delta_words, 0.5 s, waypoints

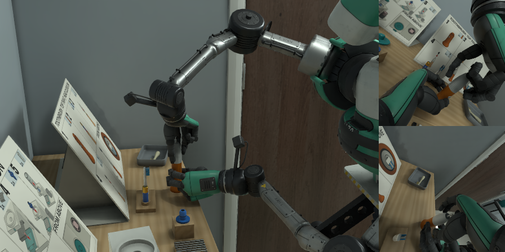R -37 452 1045, 0 100 0, 30 0 95, 46, tips 15 16 124, 23 77 125, 6 77 125, -10 40 66, -21 39 59. L -35 506 1038, -55 21 81, 82 -1 57, 20, tips 14 -27 124, 23 -62 126, 5 -62 125, -10 -43 56, -22 -42 51. Base. Camera 562, 0 34 94, 100 1 0

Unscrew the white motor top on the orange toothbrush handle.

R right 0 close 12t500508500i500495500m500494500r500500500l500500500 L down 2 tipaway 0 close 15t501460481i497522490m500517492r500500500l500500500 B500500500
